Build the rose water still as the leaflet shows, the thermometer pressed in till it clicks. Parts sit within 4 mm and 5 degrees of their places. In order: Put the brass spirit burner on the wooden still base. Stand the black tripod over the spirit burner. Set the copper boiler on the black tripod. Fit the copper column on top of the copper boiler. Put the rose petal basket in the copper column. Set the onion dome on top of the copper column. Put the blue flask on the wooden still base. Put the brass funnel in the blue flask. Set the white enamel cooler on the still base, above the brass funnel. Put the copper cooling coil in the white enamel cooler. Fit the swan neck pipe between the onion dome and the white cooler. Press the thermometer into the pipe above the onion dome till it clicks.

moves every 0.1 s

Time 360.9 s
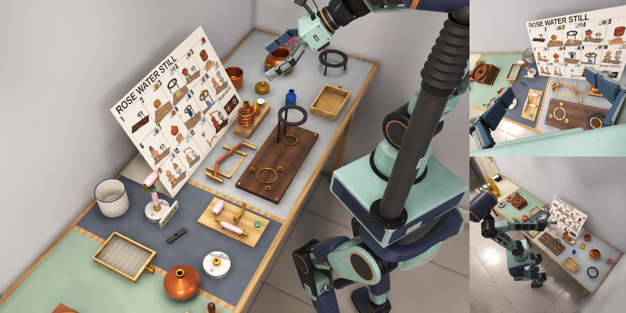C547 R520689512423564496505513599138e619610448

hold
hold
Re505500504
Re509500506
hold
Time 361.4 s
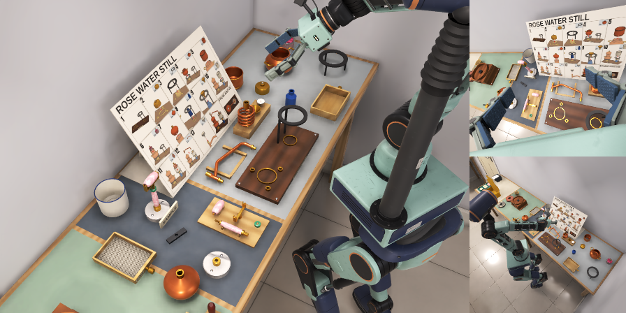C547 R520689512423564496505513599138e620610449

hold
hold
hold
B500497504
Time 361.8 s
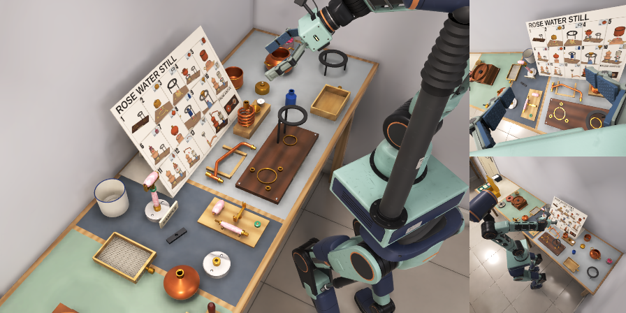C547 R520689512423564496505513599138e621610450

B499492509
B498487514
B498483519
B498480523
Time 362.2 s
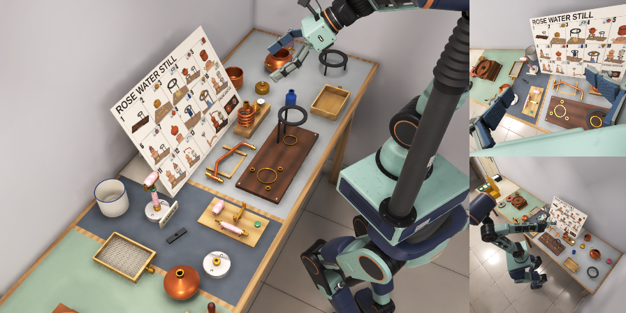C547 R523689510424564492501513599138e626610452

B498476528
B497473531
B497469535
B497467538
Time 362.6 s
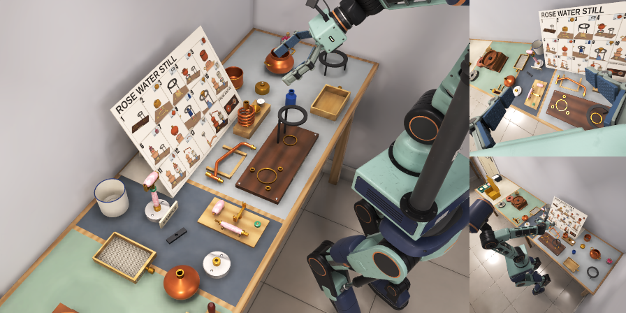C547 R529689507425564486492513599138e636610458

B497465540
B497463542
B497462543
B497461545
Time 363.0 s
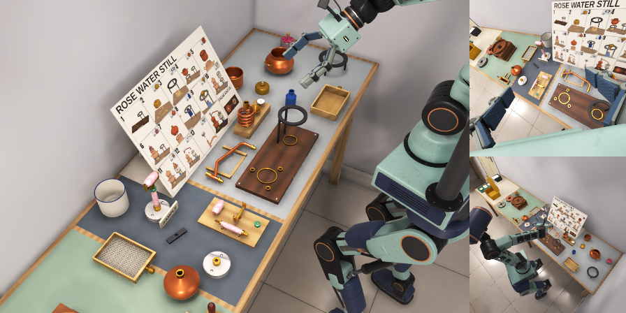C547 R537689504427564477480513597138e650610469

B497462544
B497463543
B497465540
B497465539
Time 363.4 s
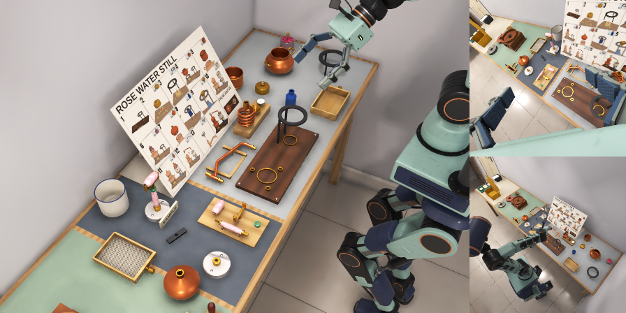C547 R546689501431564467468513594138e663610481

B497468537
B497470535
B497474531
B498477527
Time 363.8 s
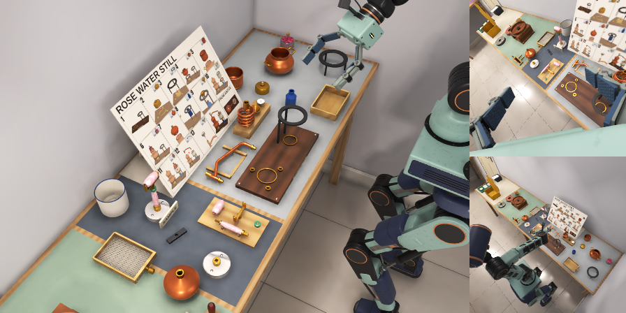C547 R554689500435564460457513589138e672610492

B498480522
B498484517
B499489513
B499494508
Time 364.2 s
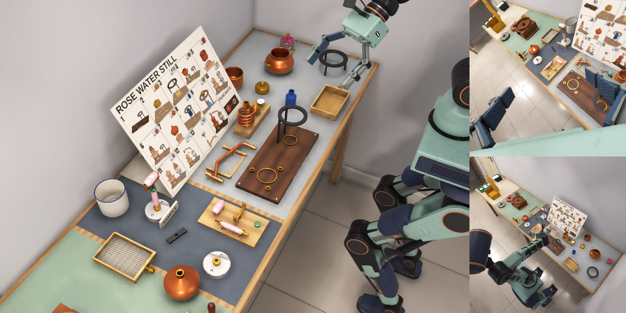C547 R558689500437564456453513587138e676610498

hold
hold
hold
hold
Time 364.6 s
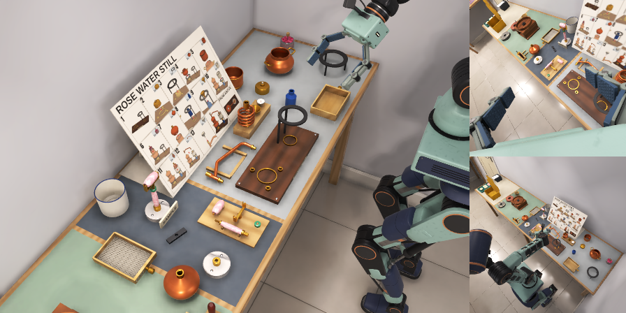C547 R558689499437564456453513587138e676610499

hold
R500501505500499501460
R499503511499499503460
R497508521499499504460
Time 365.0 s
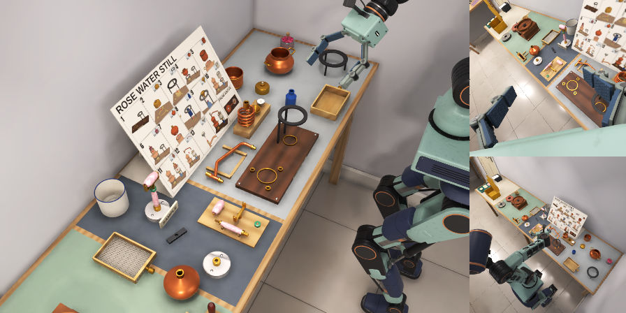C547 R558690503436562455451512586127e675610500

R496514530499499504460
R493520538500502502460
R491525543500505501500
R490528545501507499500
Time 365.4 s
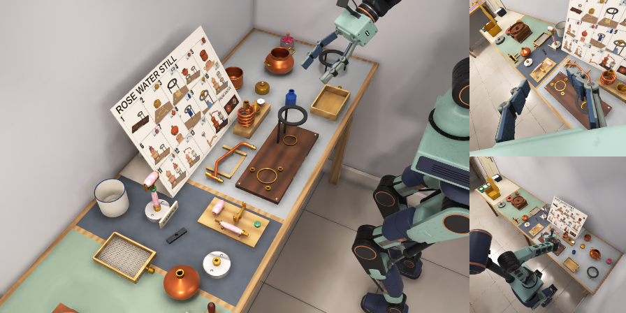C547 R555699520432560457454511588081e661608504

R490529545502508498500
R490529543502509497500
R490531544502510496500
R489531544502510496500
